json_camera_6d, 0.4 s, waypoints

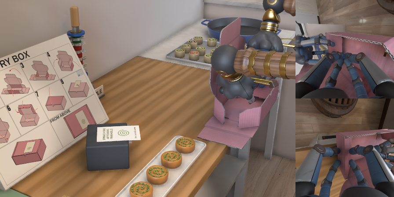R 385 -57 1479, -20 98 8, -94 -17 -31, 45, tips 0 -33 178, 32 1 177, 2 32 177, -32 -1 178. L 321 -24 1370, 40 28 87, 39 81 -43, 7, tips 0 12 180, 12 0 180, 0 -15 181, -9 -1 179. Base. Camera 647, -1 -90 -43
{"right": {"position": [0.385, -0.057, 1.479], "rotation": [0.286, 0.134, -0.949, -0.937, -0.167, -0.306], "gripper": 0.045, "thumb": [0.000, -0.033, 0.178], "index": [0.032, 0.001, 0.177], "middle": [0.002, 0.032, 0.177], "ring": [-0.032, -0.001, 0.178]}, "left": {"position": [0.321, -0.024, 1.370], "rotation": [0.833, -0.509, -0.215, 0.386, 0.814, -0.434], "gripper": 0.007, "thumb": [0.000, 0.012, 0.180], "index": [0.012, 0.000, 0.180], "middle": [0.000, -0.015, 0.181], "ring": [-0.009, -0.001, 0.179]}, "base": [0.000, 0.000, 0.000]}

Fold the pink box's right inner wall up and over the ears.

{"right": {"position": [0.385, -0.057, 1.479], "rotation": [0.288, 0.140, -0.947, -0.938, -0.155, -0.309], "gripper": 0.040, "thumb": [0.000, -0.031, 0.177], "index": [0.028, 0.000, 0.176], "middle": [0.000, 0.028, 0.176], "ring": [-0.028, 0.000, 0.176]}, "left": {"position": [0.344, -0.011, 1.420], "rotation": [0.830, -0.515, -0.216, 0.395, 0.815, -0.425], "gripper": 0.000, "thumb": [0.000, 0.010, 0.179], "index": [0.010, 0.000, 0.179], "middle": [0.000, -0.010, 0.179], "ring": [-0.010, 0.000, 0.179]}, "base": [0.000, -0.001, 0.000]}
